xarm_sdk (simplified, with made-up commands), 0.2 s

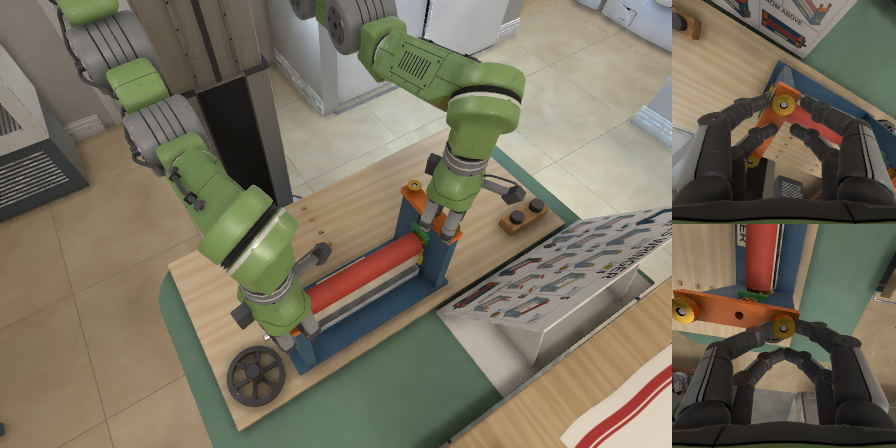R 633 -154 228, 0 0 -100, 98 21 0, 17, tips 17 -16 145, 18 17 146, -18 4 145, -18 -4 145. L 612 155 230, 0 0 -100, 46 -89 0, 34, tips 19 25 146, 18 -24 146, -18 -15 146, -18 15 146. Base. Camera 851 -181 800, -48 26 -83, 51 86 -3
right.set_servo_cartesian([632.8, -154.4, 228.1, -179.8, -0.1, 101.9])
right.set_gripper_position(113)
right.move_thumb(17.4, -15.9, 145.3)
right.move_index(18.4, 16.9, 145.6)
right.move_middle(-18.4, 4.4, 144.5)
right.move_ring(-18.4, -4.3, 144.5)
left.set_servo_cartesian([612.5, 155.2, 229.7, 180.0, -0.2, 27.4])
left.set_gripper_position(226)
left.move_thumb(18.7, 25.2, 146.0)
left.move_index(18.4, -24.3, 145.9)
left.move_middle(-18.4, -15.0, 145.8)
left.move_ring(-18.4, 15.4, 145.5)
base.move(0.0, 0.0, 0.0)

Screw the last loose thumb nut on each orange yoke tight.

right.set_servo_cartesian([633.2, -155.2, 229.1, -179.8, -0.2, 101.2])
right.set_gripper_position(12)
right.move_thumb(18.6, 15.8, 126.7)
right.move_index(17.4, -26.6, 116.1)
right.move_middle(-18.4, -35.5, 111.6)
right.move_ring(-18.4, 35.4, 111.4)
left.set_servo_cartesian([612.4, 155.0, 229.6, 180.0, -0.2, 27.4])
left.set_gripper_position(235)
left.move_thumb(18.0, 24.8, 147.0)
left.move_index(18.4, -25.2, 146.9)
left.move_middle(-18.4, -23.9, 146.7)
left.move_ring(-18.4, 23.8, 146.3)
base.move(0.1, 0.0, 0.0)
